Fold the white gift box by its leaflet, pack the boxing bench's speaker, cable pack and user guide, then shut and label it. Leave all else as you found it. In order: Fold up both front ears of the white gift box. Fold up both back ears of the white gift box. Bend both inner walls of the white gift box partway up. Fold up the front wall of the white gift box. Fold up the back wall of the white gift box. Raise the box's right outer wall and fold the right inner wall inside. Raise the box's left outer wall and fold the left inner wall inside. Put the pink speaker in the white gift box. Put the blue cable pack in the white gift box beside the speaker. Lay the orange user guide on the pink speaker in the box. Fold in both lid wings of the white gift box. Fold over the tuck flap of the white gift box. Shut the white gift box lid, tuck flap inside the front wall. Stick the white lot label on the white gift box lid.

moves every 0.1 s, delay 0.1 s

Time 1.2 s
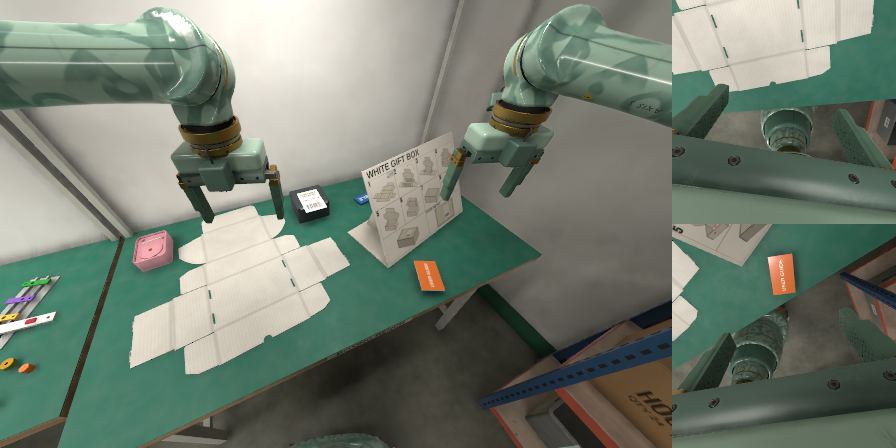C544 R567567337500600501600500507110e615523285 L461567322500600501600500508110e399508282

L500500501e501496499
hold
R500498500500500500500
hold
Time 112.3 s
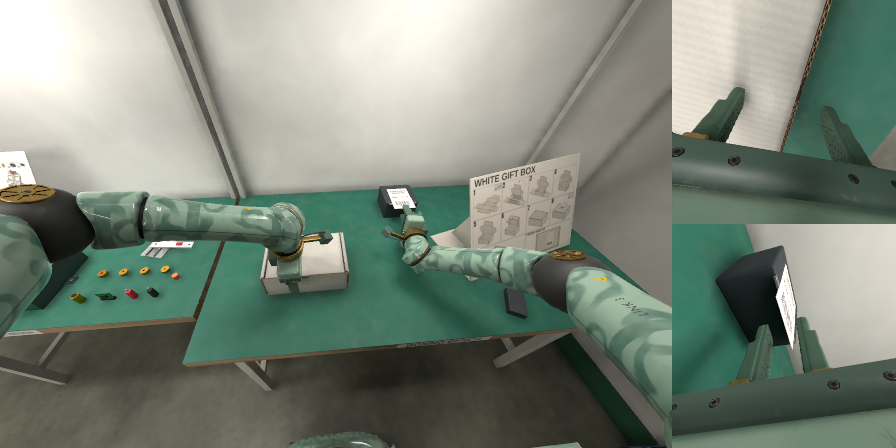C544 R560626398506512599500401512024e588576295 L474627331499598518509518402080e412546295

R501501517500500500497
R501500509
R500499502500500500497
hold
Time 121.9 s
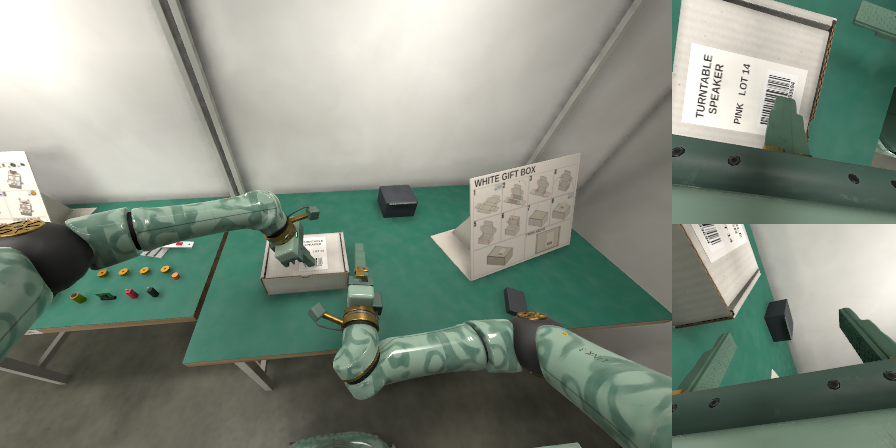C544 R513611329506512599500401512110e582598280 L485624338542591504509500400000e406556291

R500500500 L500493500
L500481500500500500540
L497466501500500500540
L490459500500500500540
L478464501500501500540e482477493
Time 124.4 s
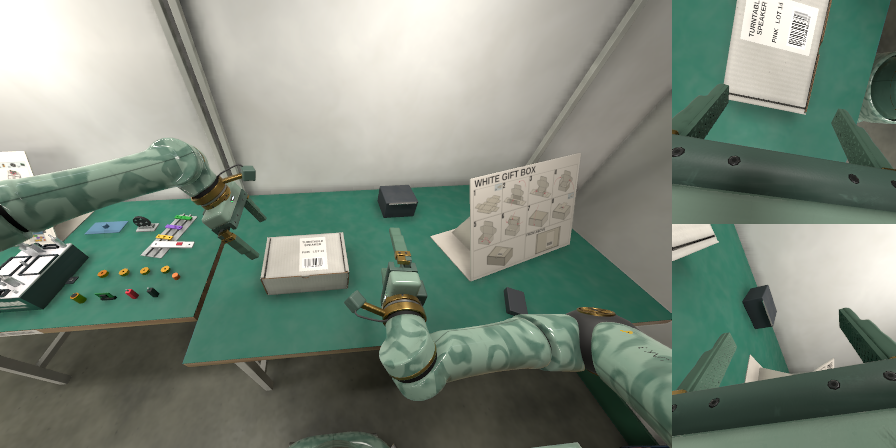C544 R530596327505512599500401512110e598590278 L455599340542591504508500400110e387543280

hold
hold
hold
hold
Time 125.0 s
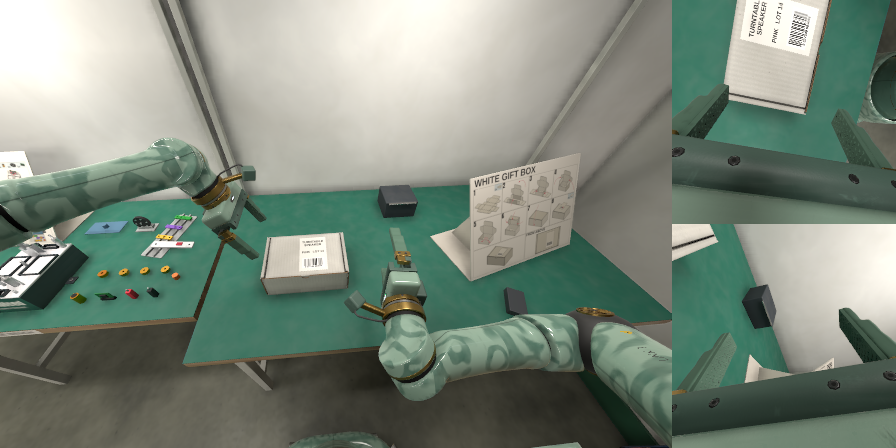C544 R530596327506512599500401512110e598590278 L455599340542591504508500400110e387543280

done
